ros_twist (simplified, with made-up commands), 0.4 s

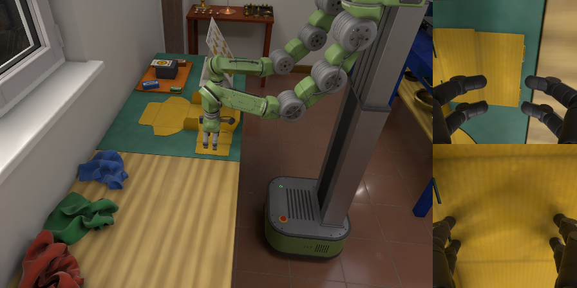R 550 -34 15, 1 0 -100, 0 100 0, 126, tips 19 -74 147, 18 73 147, -18 73 147, -18 -74 146. L 535 252 56, 0 -15 -99, 0 99 -15, 45, tips 18 31 133, 18 -29 130, -18 -29 130, -18 29 130. Base. Camera 420 1299 877, 7 -78 -62, -99 -11 2

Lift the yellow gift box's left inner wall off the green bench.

right_twist: {linear: {x: 0.001, y: 0.000, z: -0.002}, angular: {x: 0.00, y: 0.00, z: 0.00}}
right_gripper: {position: 0.126}
right_thumb: {thumb_x: 0.000, thumb_y: 0.000, thumb_z: 0.000}
right_index: {index_x: 0.000, index_y: 0.000, index_z: 0.000}
right_middle: {middle_x: 0.000, middle_y: 0.000, middle_z: 0.000}
right_ring: {ring_x: 0.000, ring_y: 0.000, ring_z: 0.000}
left_twist: {linear: {x: -0.001, y: 0.020, z: -0.050}, angular: {x: -0.05, y: -0.01, z: 0.00}}
left_gripper: {position: 0.048}
left_thumb: {thumb_x: 0.000, thumb_y: 0.003, thumb_z: -0.008}
left_index: {index_x: 0.000, index_y: -0.009, index_z: 0.001}
left_middle: {middle_x: 0.000, middle_y: -0.010, middle_z: 0.002}
left_ring: {ring_x: 0.000, ring_y: 0.008, ring_z: 0.001}
cmd_vel: {linear: {x: 0.000, y: 0.000}, angular: {z: 0.000}}
